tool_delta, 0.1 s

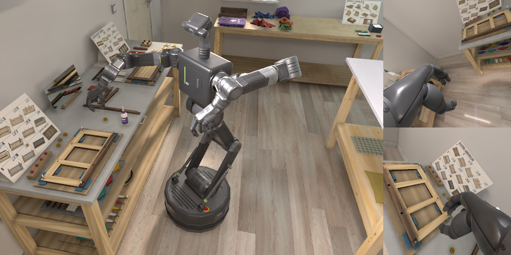R -506 888 1295, 0 100 -1, -94 0 -34, 30, tips 15 24 124, 23 69 125, 6 69 126, -10 40 66, -22 39 60. L 58 758 941, 0 100 1, 93 0 36, 46, tips 15 -16 124, 24 -77 125, 6 -77 125, -10 -40 66, -22 -39 60. Base. Camera 1119, 1 62 79, 100 -1 0

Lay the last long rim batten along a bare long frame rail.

R451488477501500482500t500500500i500500500m500500500r500500499l500500500 L500500500500500500501t500500500i500501500m500500500r500500500l500500499 B500500500
